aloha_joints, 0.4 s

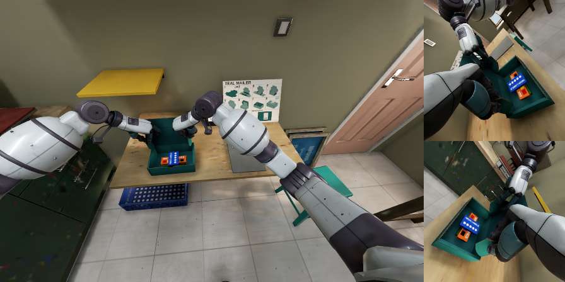R joints 62 20 -46 103 54 -75 -35, 688 87 985, 32 1 -95, 8 100 3, 0, tips 23 35 153, 31 53 152, 7 55 151. L joints 58 59 -42 106 86 -61 -54, 679 270 983, 31 3 -95, -16 99 -2, 8, tips 22 -38 153, 31 -55 152, 6 -78 152. Torso joints 517. Base. Head -4 47. Camera 167 -6 1490, 68 -5 -73, -7 -100 0
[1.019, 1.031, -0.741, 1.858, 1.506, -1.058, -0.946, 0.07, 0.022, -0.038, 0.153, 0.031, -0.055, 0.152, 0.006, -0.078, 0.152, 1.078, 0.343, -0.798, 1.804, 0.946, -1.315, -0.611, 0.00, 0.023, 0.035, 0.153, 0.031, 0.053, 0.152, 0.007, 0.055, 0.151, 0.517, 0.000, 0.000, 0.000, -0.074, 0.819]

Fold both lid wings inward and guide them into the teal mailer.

[0.822, 1.156, -0.719, 2.043, 1.306, -0.701, -0.967, 0.00, 0.023, -0.043, 0.151, 0.029, -0.053, 0.151, 0.006, -0.082, 0.153, 0.942, 0.418, -0.848, 1.998, 0.664, -1.130, -0.627, 0.00, 0.022, 0.040, 0.152, 0.029, 0.055, 0.152, 0.006, 0.057, 0.153, 0.517, 0.000, 0.000, 0.000, -0.075, 0.818]
